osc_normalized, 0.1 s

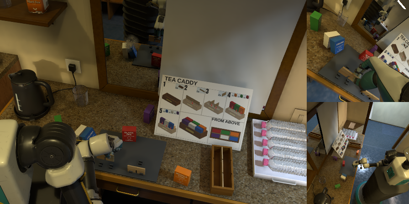R 334 -301 96, 0 0 -100, 95 -32 0, 0, tips 15 39 124, 23 54 126, 7 53 125, -10 40 60, -21 40 55. Base. Camera -560 -352 1230, 72 -11 -68, -12 -99 3

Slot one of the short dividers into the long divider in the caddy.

[0.070, -0.069, 0.087, -0.003, -0.011, 0.079, 1.00, 0.000, 0.000, 0.000, 0.000, 0.000, 0.000, 0.000, 0.000, 0.000, 0.000, 0.003, -0.008, 0.000, 0.000, 0.000, 0.000, 0.000, 0.000]
